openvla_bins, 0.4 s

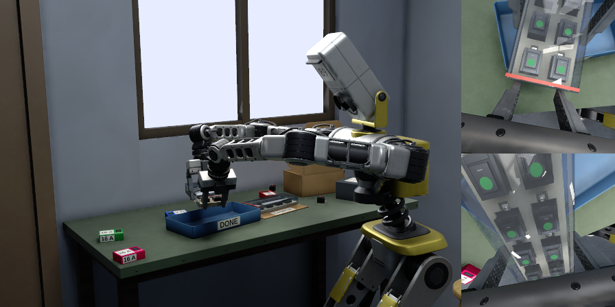R -80 140 1833, 10 99 -9, 96 -7 28, 89. L -52 160 1740, -12 80 59, 96 -7 29, 50. Base. Camera 557, -3 -99 -16

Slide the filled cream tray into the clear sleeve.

128 128 128 128 128 128 201 128 128 128 128 128 128 115 128 128 128
